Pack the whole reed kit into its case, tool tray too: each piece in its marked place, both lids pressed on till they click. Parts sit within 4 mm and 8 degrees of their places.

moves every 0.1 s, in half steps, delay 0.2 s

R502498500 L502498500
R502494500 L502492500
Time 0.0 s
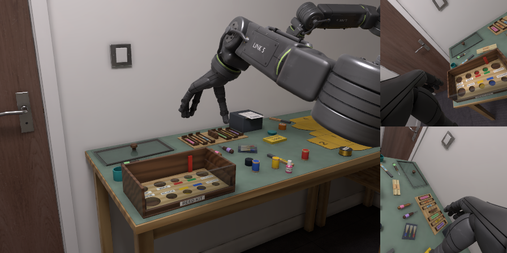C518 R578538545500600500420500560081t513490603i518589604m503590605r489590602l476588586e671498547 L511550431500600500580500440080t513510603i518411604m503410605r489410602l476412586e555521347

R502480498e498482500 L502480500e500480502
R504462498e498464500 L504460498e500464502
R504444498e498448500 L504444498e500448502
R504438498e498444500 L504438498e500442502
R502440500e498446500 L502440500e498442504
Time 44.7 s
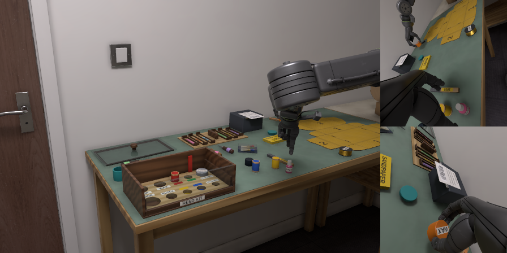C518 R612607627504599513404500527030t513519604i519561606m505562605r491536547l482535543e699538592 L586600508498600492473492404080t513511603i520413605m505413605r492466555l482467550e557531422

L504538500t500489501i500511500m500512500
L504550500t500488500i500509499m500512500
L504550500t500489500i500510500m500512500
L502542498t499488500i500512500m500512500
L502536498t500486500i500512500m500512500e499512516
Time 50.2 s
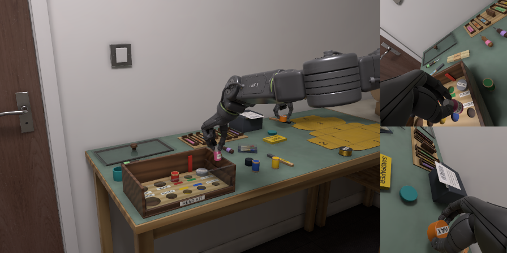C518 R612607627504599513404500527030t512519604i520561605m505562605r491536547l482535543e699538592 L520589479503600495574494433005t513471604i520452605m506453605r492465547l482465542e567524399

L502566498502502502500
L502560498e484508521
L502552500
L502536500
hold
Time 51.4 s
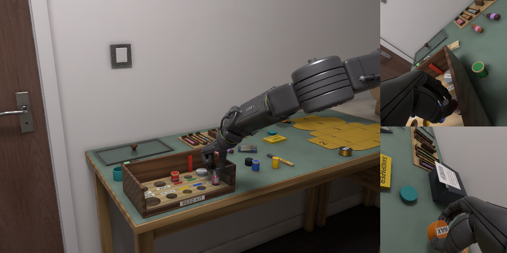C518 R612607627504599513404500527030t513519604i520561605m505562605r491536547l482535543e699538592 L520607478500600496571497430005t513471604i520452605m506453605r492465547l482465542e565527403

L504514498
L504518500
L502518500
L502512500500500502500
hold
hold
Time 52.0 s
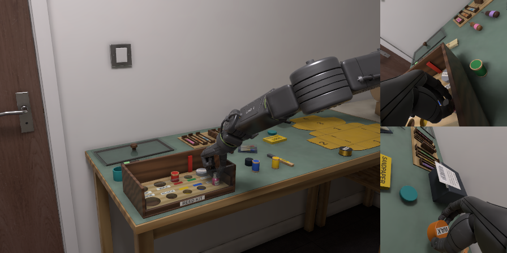C518 R612607627504599513404500527030t513519604i520561605m505562605r491536547l482535543e699538592 L520610478500600495571497430005t513471604i520452605m506453605r492465547l482465542e564528405

hold
hold
Lt501494498i499504499m500503499
Lt500499500i500501500m500501500
L502500500t500501500i500499500m500499500
Lt500502500i500498500m500498500
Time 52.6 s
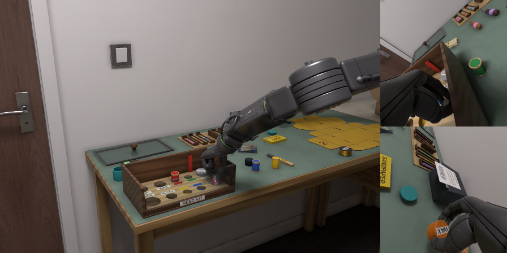C518 R612607627504599513404500527030t513519604i520561605m505562605r491536547l482535543e699538592 L520611478500600495571497430006t513471604i520452605m506453605r492465547l482465542e564528405

Lt500502500i500498500m500497500
Lt500502500i500497500m500497500
Lt500503500i500496500m500496500
Li500497500
Li500497500m500497500r500500501l500500501
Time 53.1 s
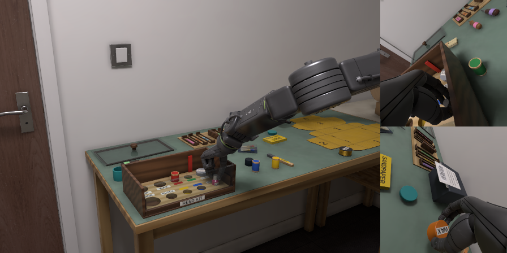C518 R612607627504599513404500527030t513519604i520561605m505562605r491536547l482535543e699538592 L520611478500600495571497430013t513474604i520449605m506449605r492465547l482465542e564528405

Lm500498500l501502502
Lm500498500r500501505l500501503
Rt502510498 Lr500501504l501502504
Ll500501505
Lr500500502
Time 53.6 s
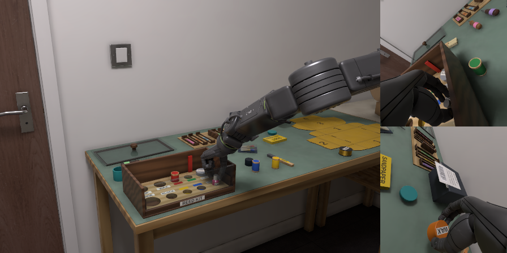C518 R612607627504599513404500527030t513519604i520561605m505562605r491536547l482535543e699538592 L520611478500600495571497430018t513476604i520445605m506445605r492466551l482467546e564528405

L502496498
L502492498r500500502
L502478500l500500501
L502460500r500500502
Rt499510498 L502434500
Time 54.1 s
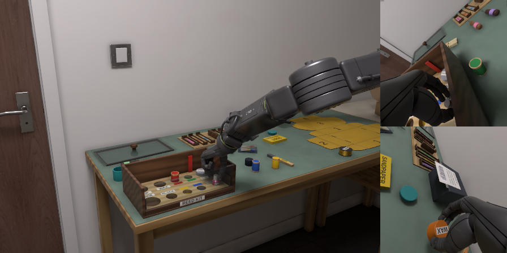C518 R612607627504599513404500527030t514519604i520561605m505562605r491536547l482535543e699538592 L520610478500600495571497430019t513476604i520445605m506445605r492466554l482468549e564528404

L504406498
L517400511500506500500
L543420534500518500500
L569456558502528498500
L586490571502536498500
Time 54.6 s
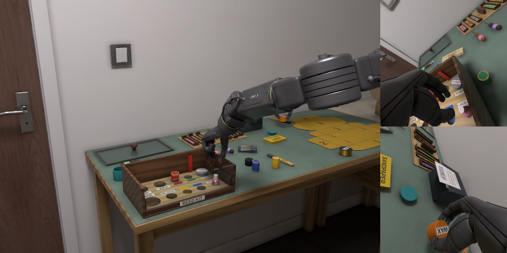C518 R612607626504599513404500527030t513519604i520561605m505562605r491536547l482535543e699538592 L522593480499600495569497428019t513476604i520445605m506445605r492466555l482468550e567525399

L596514578504540498500
L598528580504540498500
L598534580504540498500
L598536580504540498500e469518562
L594534576504538498500e470518566
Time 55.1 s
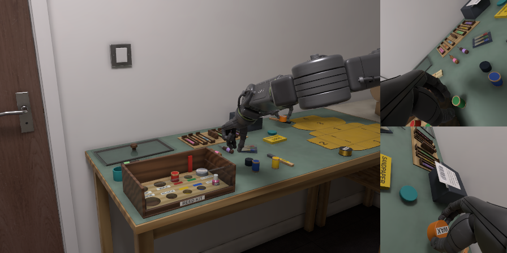C518 R612607627504599513404500527030t513519604i520561605m505562605r491536547l482535543e699538592 L541595497499600498546498411019t513476604i520445605m506445605r492466555l482468550e563527406

L585532567504534498500e475518562
L564524550502526498500e482516551
L538514527e489512531
Le495504516
L506500501
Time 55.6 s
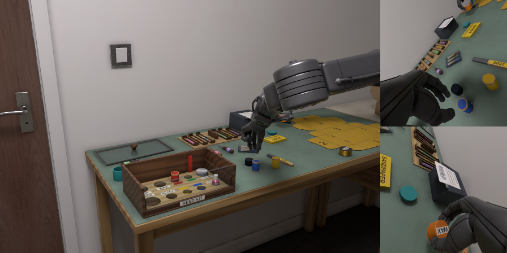C518 R612607627504599513404500527030t513519604i520561605m505562605r491536547l482535543e699538592 L557601510500600499525499403019t513476604i520445605m506445605r492466555l482468550e558530417

hold
hold
L504518502500502500500t500503500i500497500m500497500
L504538504t500508500i500492500m500492500
L504550502
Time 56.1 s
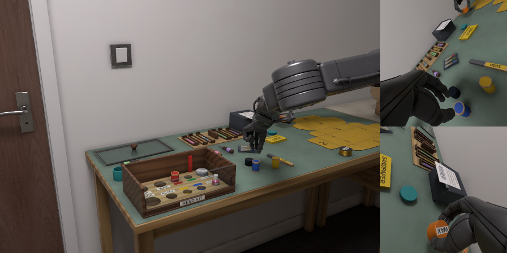C518 R612607627504599513404500527030t513519604i520561605m505562605r491536547l482535543e699538592 L558602510500600500525500403020t513477604i520444605m506444605r492466555l482468550e558530418

L502550500502500500500
L502544498
L502536498
L502524498
hold
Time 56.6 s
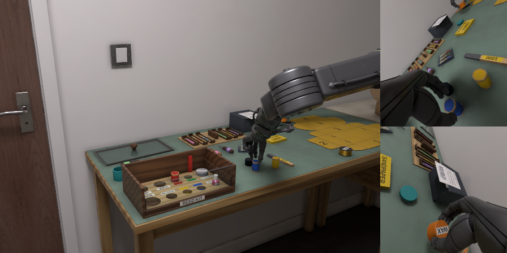C518 R612607627504599513404500527030t513519604i520561605m505562605r491536547l482535543e699538592 L558612511500600500524500403034t513484604i520437606m506437605r492466555l482468550e558535421

hold
hold
Rt499510498
hold
hold
hold
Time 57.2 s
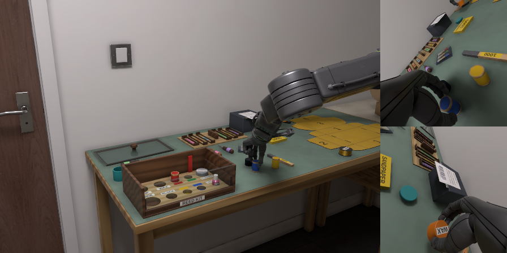C518 R612607627504599513404500527030t513519604i520561605m505562605r491536547l482535543e699538592 L558614511500600500524500403034t513484604i520437606m506437605r492466555l482468550e558536421

L500498498
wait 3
Lt500497500i500503500m500503500
L502500498t500492500i500509500m500508500
Lt500496500i500505500m500504500
Lt500494499i499503499m500502499l501499499
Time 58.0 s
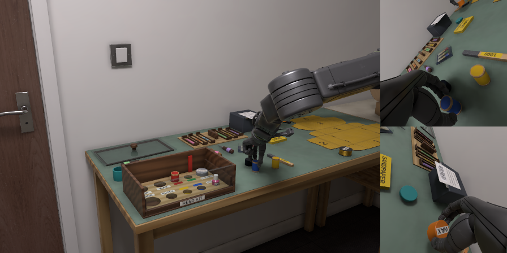C518 R612607627504599513404500527030t512519604i520561605m505562605r491536547l482535543e699538592 L558614511500600500524500403032t513483604i520439606m506438605r492466555l482468550e558535421

Lt500499500i500503500m500502500l501500500
Lt500497500i500505500m500504500
L502490500t500502500i500499500
L500480498t500499500i499502500m499500500
L498466498t501492498i499504499m500502499l500500499
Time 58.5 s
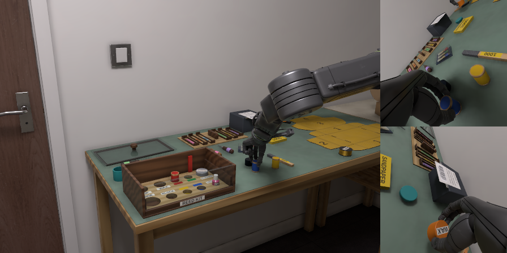C518 R612607627504599513404500527030t512519604i520561605m505562605r491536547l482535543e699538592 L558614511500600500524500403022t513479604i520445606m506444605r492466555l483467550e558535421

L493454491500504500500t501486497i499507498m500504498r499500497l500500498
L468438471498514500500t501489497
L442426451498524500500l501500498
L421422435500530500500t501489498i499507499m499505499r500500498l501500498
L414420430500534500500t501488497i499507498m499505498r500500498
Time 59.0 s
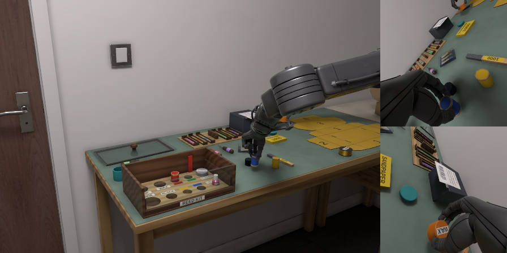C518 R612607627504599513404500527030t512519604i520561605m505562605r491536547l482535543e699538592 L555605508500600499520499402020t513477604i520445605m506445605r491466553l482467548e559529415

L412422428500536500500t501486497i499508498m500506498r500500498l500500498
L410426426500536500500t501486496r500500498l500500498
L406444424500538498500r500500498
L402462420502540498500r500499498l500499498
L399482417502544500500
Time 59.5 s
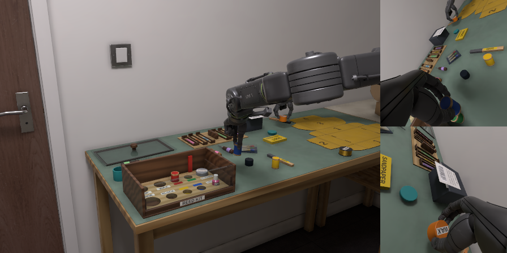C518 R612607626504599513404500527030t512519604i520561605m505562605r491536547l482535543e699538592 L535589493500600499496499400019t513477604i520446605m506445605r492466550l482467545e563524406

L397494415502544500500e479500538
L406504422500540502500
Rt501510498 L419510435500532502500r500499499l500499499
L449510458498522502500
hold
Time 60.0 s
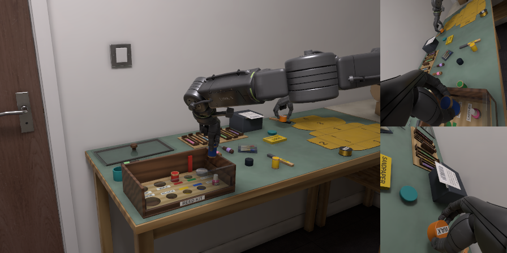C518 R611607626504599513404500527030t512519604i520561605m505562605r491536547l482535543e699538592 L514587476500600501466501406019t513477604i520446605m506445605r492465548l482466544e560525412

hold
hold
hold
hold
hold
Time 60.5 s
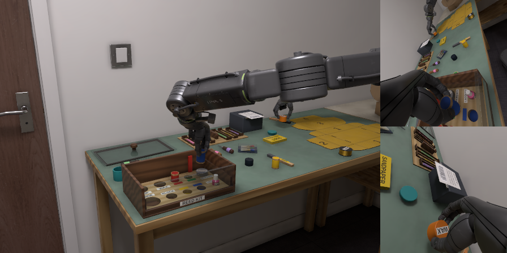C518 R612607626504599513404500527030t513519604i520561605m505562605r491536547l482535543e699538592 L509588472500600500460500408019t513477604i520446605m506445605r492465548l482465543e558526415

hold
hold
L504498500
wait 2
L504520500500500496500
L504540500499500492500
L504558500
L504564500
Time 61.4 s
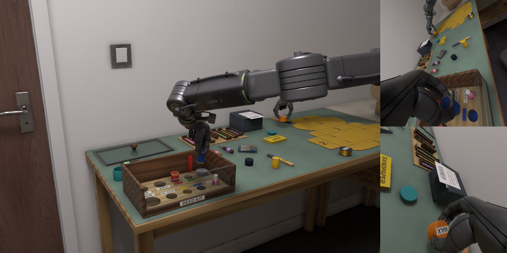C518 R612607626504599513404500527030t513519604i520561605m505562605r491536547l482535543e699538592 L509590472501600500460500408019t513477604i520446605m506445605r492465548l482465543e558527417

L504566500
L504564498
L504556498
L502546498
L502528500
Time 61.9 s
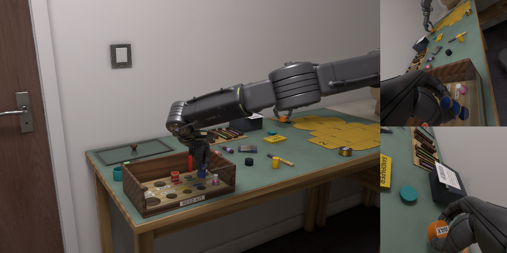C518 R612607626504599513404500527030t513519604i520561605m505562605r491536547l482535543e699538592 L509604472504600499460501408019t513477604i520446605m506445605r492465548l482465543e557533422

hold
hold
hold
hold
hold
L502506500
